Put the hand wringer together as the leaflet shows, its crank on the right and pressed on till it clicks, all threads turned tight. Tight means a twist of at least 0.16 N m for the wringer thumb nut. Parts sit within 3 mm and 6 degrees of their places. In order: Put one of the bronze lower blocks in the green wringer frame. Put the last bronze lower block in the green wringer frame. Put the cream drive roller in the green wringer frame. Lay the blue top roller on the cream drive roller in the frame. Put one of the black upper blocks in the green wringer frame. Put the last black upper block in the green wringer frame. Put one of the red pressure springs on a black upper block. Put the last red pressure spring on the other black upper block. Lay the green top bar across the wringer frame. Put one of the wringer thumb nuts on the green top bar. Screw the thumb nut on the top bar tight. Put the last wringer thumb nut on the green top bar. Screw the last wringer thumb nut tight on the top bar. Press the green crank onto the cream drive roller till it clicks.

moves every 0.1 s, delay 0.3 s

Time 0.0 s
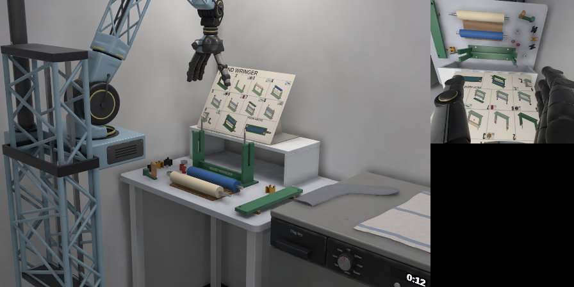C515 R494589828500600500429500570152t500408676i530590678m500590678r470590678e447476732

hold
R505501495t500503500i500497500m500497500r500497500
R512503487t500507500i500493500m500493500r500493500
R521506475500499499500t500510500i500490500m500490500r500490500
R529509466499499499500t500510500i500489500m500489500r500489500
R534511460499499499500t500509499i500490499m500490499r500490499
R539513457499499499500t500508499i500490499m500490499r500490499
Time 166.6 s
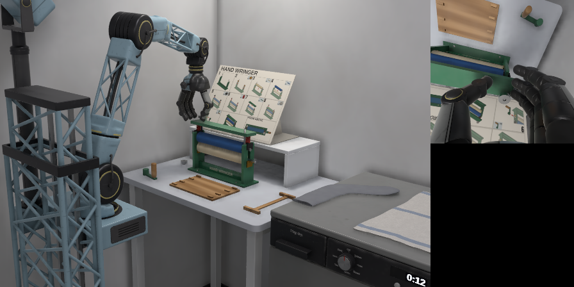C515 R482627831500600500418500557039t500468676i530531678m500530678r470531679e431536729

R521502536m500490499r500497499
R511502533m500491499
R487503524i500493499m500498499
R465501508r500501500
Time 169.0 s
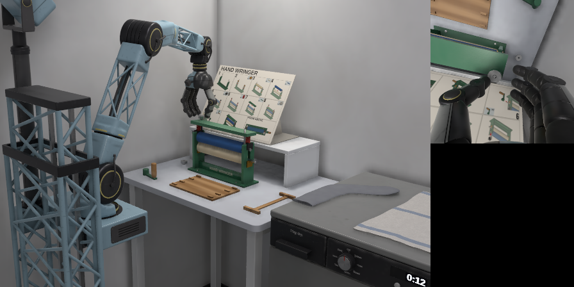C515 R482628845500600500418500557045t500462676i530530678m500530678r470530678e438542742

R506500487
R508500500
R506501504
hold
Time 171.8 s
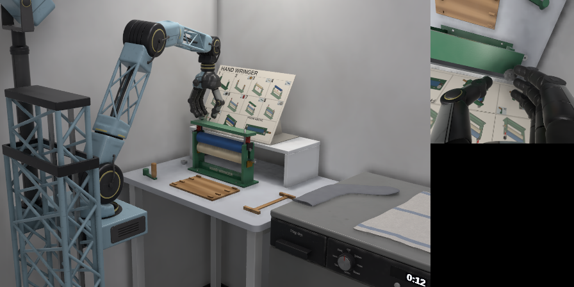C515 R492627845498600500417499556042t500467675i530535678m500533678r470530678e441543741

R462498482i500498500m500501500
R479497464
R499499463i500501500
R506504479t500502501
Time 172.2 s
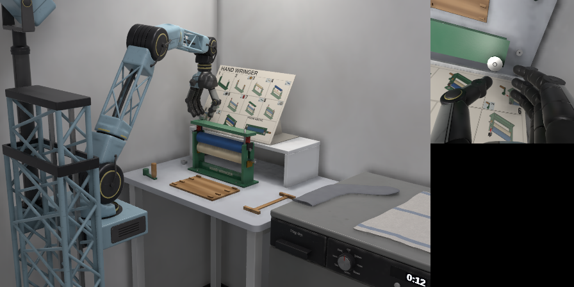C515 R485629851499600499418500557040t500467675i530530678m500530679r470530678e442547748

R508502500
R507501507
hold
hold
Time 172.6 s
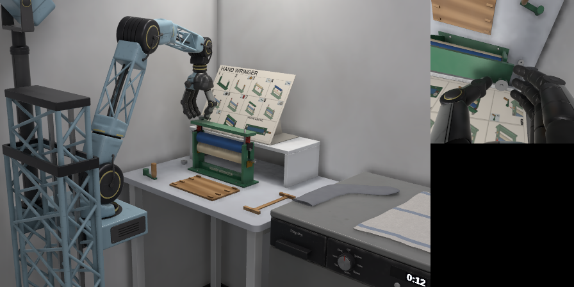C515 R484628841500600500418500557041t500467676i530530678m500531678r470530678e436540737

hold
R500500500
hold
Rt500502500i500498500m500498500r500499500
R500502499501500501500t500503499m500499500
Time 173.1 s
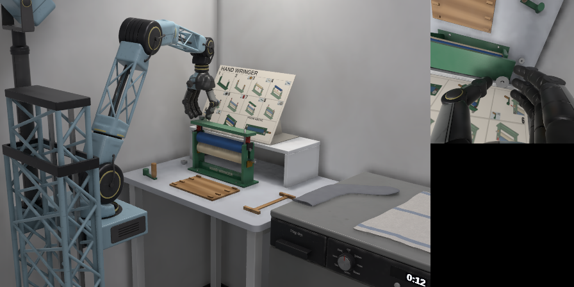C515 R485628842500600500418500557040t500467676i530531678m500531678r470530678e437541739

R500503499502500503500t500507498i500496499m500497499r500497499
Rt500503500i500497500m500498500r500498500
R501501499t500506500i500494500m500494500r500495500
Rt500507501i500492501m500492501r500492501
Rt500510500i500490500m500489500r500490500
R500500500t500505500i500494500m500501500r500490500
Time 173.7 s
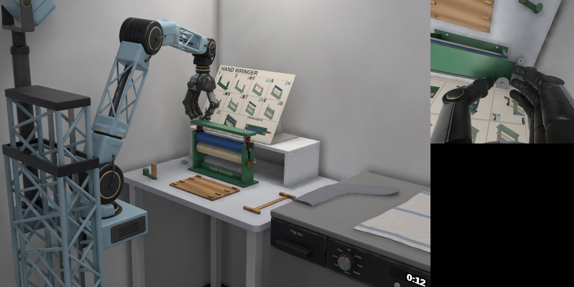C515 R485629842497600502418497557034t500472675i530528678m500529678r470528677e438541738

Rt500499500i500494500m500501499r500495500
Rt500505498i500498499m500495498r500500499
Rt500513496i500495498m500489498r500498499
Rt500520492i500492496m500486496r500493497
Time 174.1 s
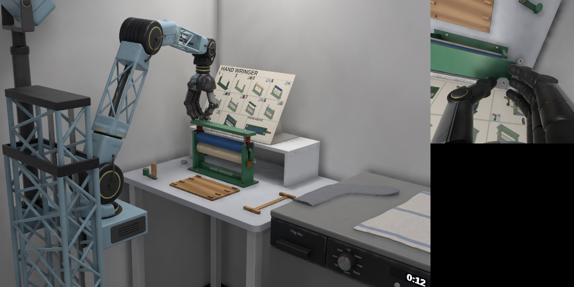C515 R485629842497600502418497557025t500477677i530519678m500525679r470519678e438541738

R500500500500502500500t500522491i500491497m500485496r500492497
R499500501500509500500m500484495
R499500501501517500500m500483495
R498499501501522500500m500482495r500498500
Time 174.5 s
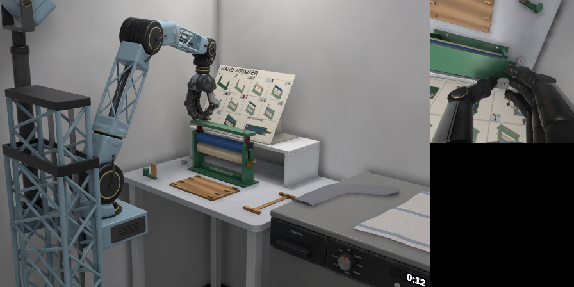C515 R485629842497600502418497557023t500478676i530513676m500525679r470515677e438541738

R498499501500521500500
R498499501500513500500
R498499501500505500500
Rt500517493i500501500r500501500
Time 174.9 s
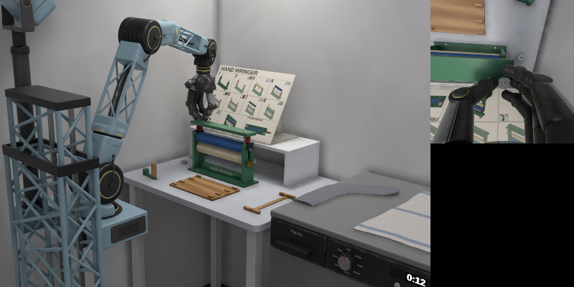C515 R486629841497600503432496573022t500481675i530507674m500526679r470509674e437540738

hold
R498499502500502500500t500515494m500482494
R498499502500506500500
R497499501500509500500
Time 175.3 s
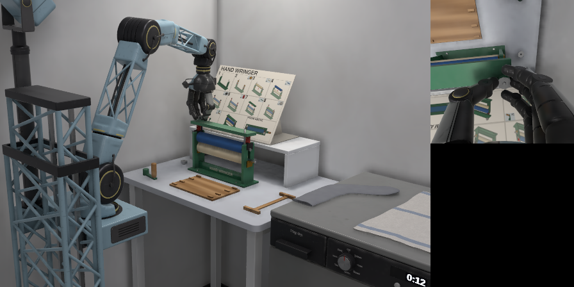C515 R486629841498600503440496580022t500481675i530507674m500526679r470509675e436540738

R497499501500507500500
hold
hold
R500500500500500500500
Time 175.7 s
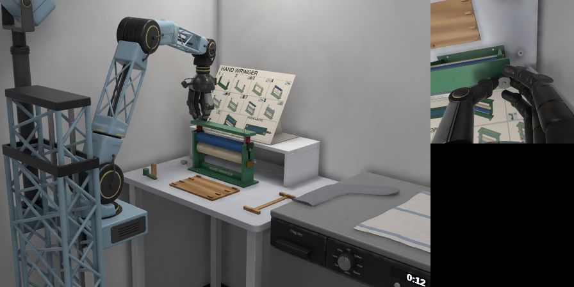C515 R485629841498600503447496585022t500481675i530508675m500526679r470510675e436540738

hold
hold
hold
R500500500500500500500
hold
